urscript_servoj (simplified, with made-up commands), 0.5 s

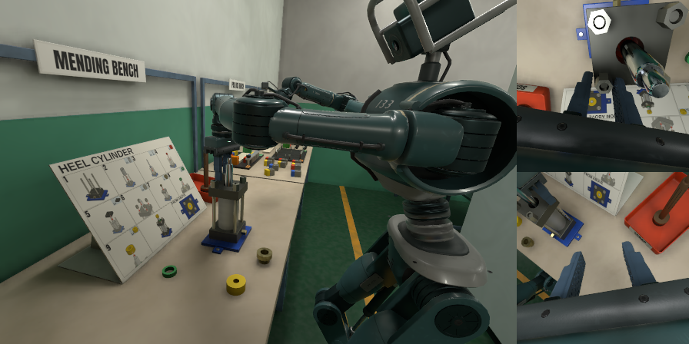R joints 105 74 -88 117 -78 63 -2, 468 -241 309, 45 45 -77, 71 -71 0, 49. L joints 91 7 -88 68 -90 93 -137, 524 -4 190, 0 1 -100, 30 95 1, 27. Torso joints 401. Base. Camera 255 674 430, 22 -93 -30, -97 -24 5
right: servoj([1.8279, 1.2964, -1.5438, 2.0367, -1.3623, 1.0954, -0.0273])
right: rq_move(141)
left: servoj([1.5940, 0.1202, -1.5338, 1.1794, -1.5682, 1.6240, -2.3850])
left: rq_move(192)
set_torso([0.401])
set_base([0.000, 0.000, 0.0000])

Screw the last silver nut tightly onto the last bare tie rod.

left: servoj([1.5943, 0.1242, -1.5337, 1.1829, -1.5669, 1.6236, -1.2730])
set_base([0.000, 0.000, 0.0002])
